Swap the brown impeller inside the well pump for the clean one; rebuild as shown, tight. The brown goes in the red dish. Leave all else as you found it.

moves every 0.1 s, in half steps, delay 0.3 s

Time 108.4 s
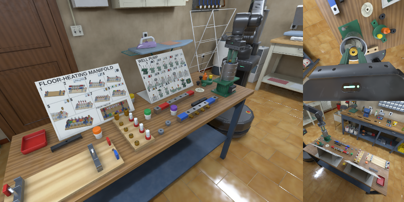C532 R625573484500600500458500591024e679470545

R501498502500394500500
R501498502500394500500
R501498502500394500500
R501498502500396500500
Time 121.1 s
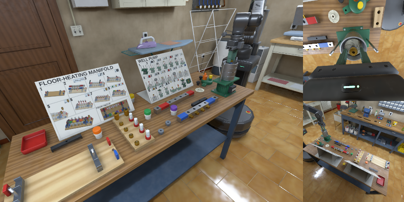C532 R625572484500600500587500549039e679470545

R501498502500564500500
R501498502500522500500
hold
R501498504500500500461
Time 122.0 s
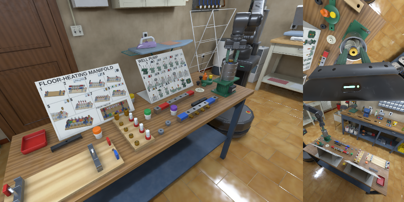C532 R625572484500600501595500470038e679470545

R501498502498492501500
R501498502498454501500
R501498502500412500500
R501498502500392500500
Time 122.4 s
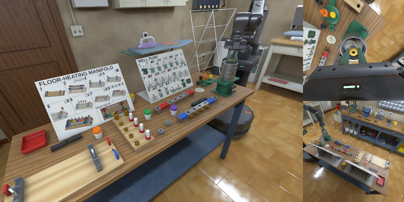C532 R625572484500600500596500471024e679470545

R501498502500390500500
R501498502500390500500
R501498502500390500500
R501498502500390500500
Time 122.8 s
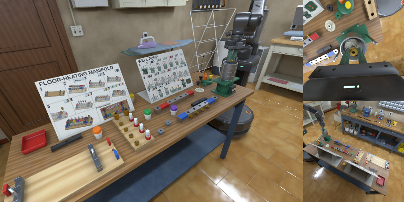C532 R625572484500600500594500534024e679470545

R501498502500388500500
R501498502500388500500
R503498501500390500500
R503498501500390500500
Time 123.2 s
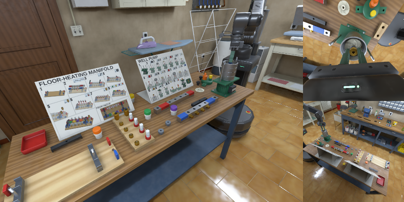C532 R625572484500600500538500593024e679470545

R501498504500390500500
R501498504500388500500
R501498504500388500500
R501498504500390500500
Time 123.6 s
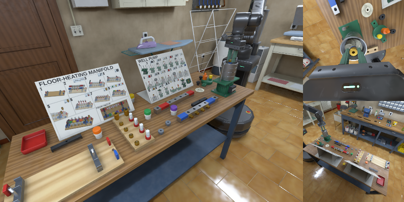C532 R625572484500600500457500590024e679470545

R501498504500390500500
R501498504500390500500
R501498504500390500500
R501498504500388500500
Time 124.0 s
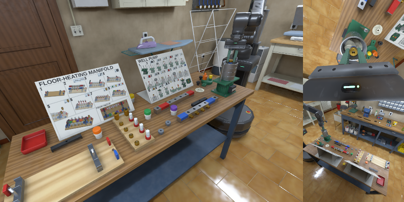C532 R625572484500600500404500529024e679470545

R501498504500388500500
R501498504500390500500
R501498504500390500500
R501498502500390500500
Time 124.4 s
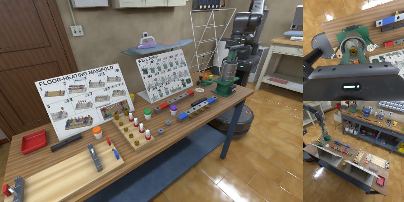C532 R625572484500600500410500457024e679470545

R501498502500388500500
R501498502500388500500
R501498502500390500500
R501498502500390500500
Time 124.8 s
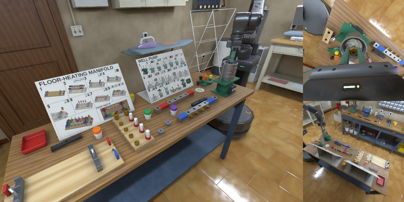C532 R625572484500600500481500402024e679470545

R501498502500396500500
R501498502500436500500
R501498502500478500500
hold
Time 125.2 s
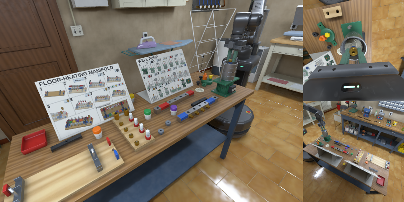C532 R625572484500600500559500420024e679470545

hold
R501498502500500500515
hold
hold
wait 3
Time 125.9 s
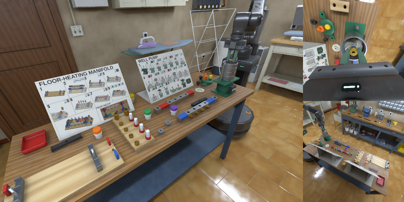C532 R625572484500600500573500432024e679470545

R501498502500508500500
R501498502500546500500
R501500502500588500500
R501500504500606500500
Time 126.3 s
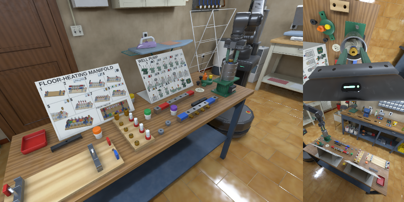C532 R625572484500600500573500432039e679470545

R501498504500610500500
R501498502500610500500
R501498502500610500500
R501498502501610502500
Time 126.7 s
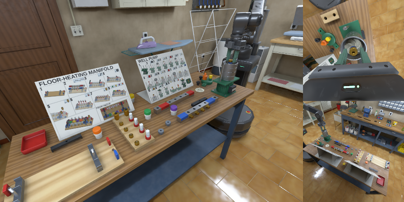C532 R625572484500600500528500404039e679470545

R501498502501612502500
R501498502500612500500
R501498502500610500500
R501500502500610500500
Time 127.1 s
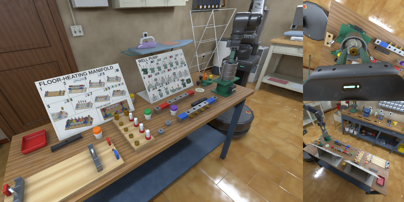C532 R625572484500600500457500410039e679470545

R501500502500610500500
R501498502500610500500
R501498502500610500500
R501498502498612501500
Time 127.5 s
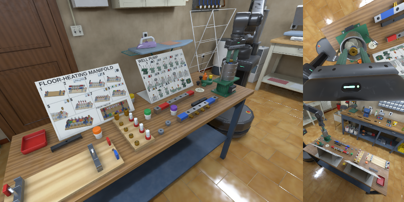C532 R625572484500600500402500482039e679470545

R501498502498612501500
R501498504500610500500
R501498502500610500500
R501498502500610500500
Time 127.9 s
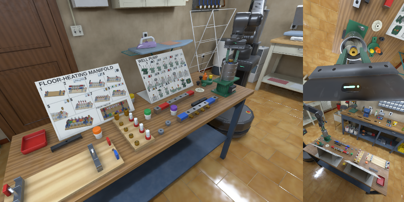C532 R625572484500600500421500561039e679470545

R501498502500610500500
R501500502500610500500
R501500502500612500500
R501498502498612501500
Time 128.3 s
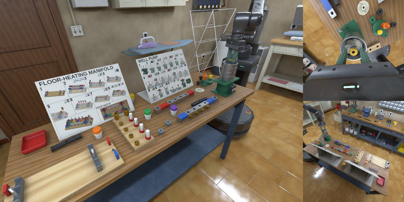C532 R625572484500600500491500600039e679470545

R501498504498610501500
R501498504500610500500
R501498502500610500500
R500498500500610500500
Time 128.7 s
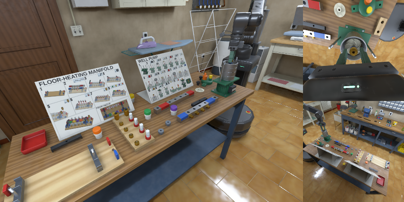C532 R625572484500600500568500573039e679470545

R501498502500604500500
R501500502500564500500
R501500504500522500500
R501498502
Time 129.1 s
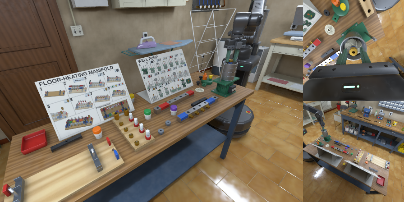C532 R625572484500600500600500499039e679470545

R501498502500500500461
hold
hold
hold
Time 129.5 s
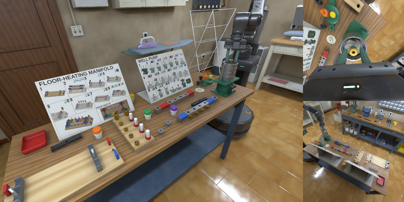C532 R625572484500600500595500470039e679470545

hold
hold
R501498502498492501500
R501498502498454501500
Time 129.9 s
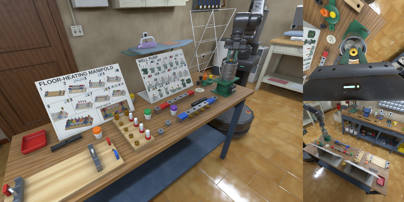C532 R625572484500600500596500470026e679470545

R501498502500412500500
R501498502500394500500
R501498502500390500500
R501498502500390500500
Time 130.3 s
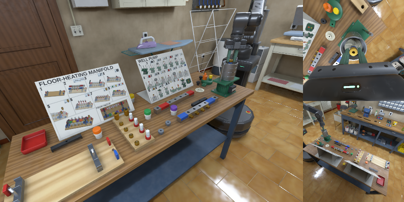C532 R625572484500600500600500494026e679470545

R501498502500390500500
R501498502500388500500
R501498502500388500500
R501498502500390500500
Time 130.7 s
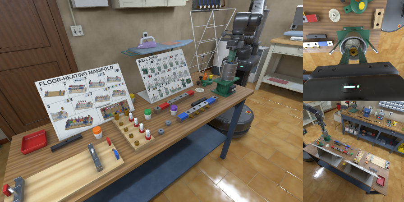C532 R625572484500600500579500561026e679470545

R501498502500390500500
R501498502500388500500
R501498502500388500500
R501498502500390500500
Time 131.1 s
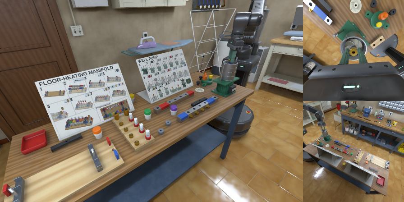C532 R625572484500600500497500600026e679470545

R501498502500390500500
R501498502500390500500
R501498502500390500500
R501498502500388500500
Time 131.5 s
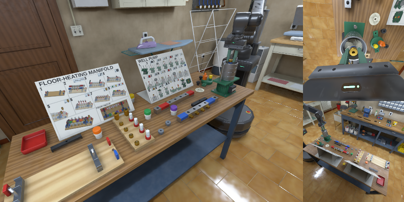C532 R625572484500600500424500565026e679470545

R501498502500388500500
R501498502500390500500
R501498502500390500500
R501498502500390500500
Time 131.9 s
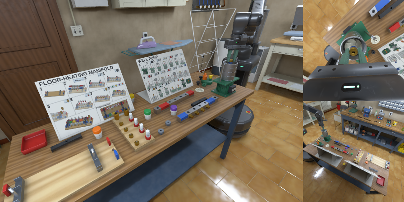C532 R625572484500600500401500487026e679470545

R501498502500388500500
R501498502500388500500
R501498502500390500500
R501498502500390500500
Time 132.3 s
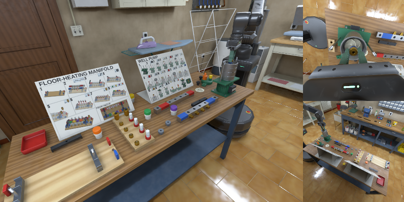C532 R625572484500600500443500418026e679470545

R501498502500390500500
R501498502500390500500
R501498502500396500500
R501498502500434500500
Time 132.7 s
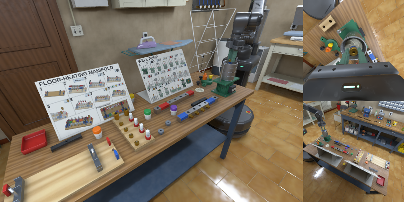C532 R625572484500600500522500402026e679470545

hold
hold
hold
R501498502500500500513
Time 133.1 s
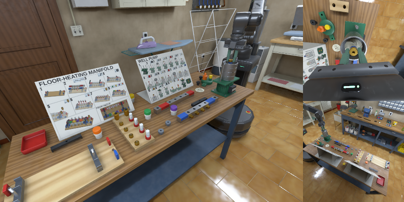C532 R625572484500600500573500431026e679470545

hold
hold
hold
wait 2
R501498504500524500500
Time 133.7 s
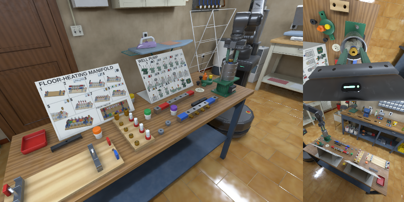C532 R625572484500600500573500432039e679470545

R501498504500568500500
R501498502500600500500
R501498502500610500500
R501498502500610500500
R501498502500610500500
